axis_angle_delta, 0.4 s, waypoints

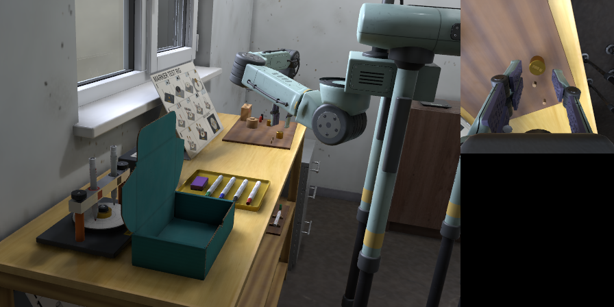R 441 -547 75, 0 0 -100, -92 38 0, 42. Base. Camera 235 1219 521, 21 -93 -32, -97 -24 7

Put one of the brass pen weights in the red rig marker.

position: 0.0 0.0 -4.0; rotation: -0.99 -0.08 0.13 0.1
base: 0.0 0.0 0.0
